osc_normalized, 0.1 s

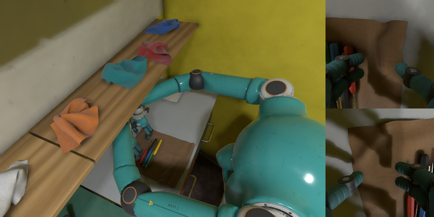R 578 -89 856, 0 1 -100, -100 3 0, 43, tips 0 -31 146, 12 29 147, -12 29 147. L 572 33 858, 1 0 -100, 100 0 1, 43, tips 0 30 146, 12 -29 147, -12 -30 147. Base. Camera 173 393 1659, 34 -61 -71, -91 -42 -7

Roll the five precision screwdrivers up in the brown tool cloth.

[0.000, 0.000, 0.000, -0.005, -0.003, 0.009, 0.31, 0.000, 0.000, 0.000, 0.000, 0.000, 0.000, 0.000, 0.000, 0.000, 0.000, 0.000, 0.000, 0.000, 0.000, 0.000, 0.32, 0.000, 0.000, 0.000, 0.000, 0.000, 0.000, 0.000, 0.000, 0.000, 0.000, 0.000, 0.000]
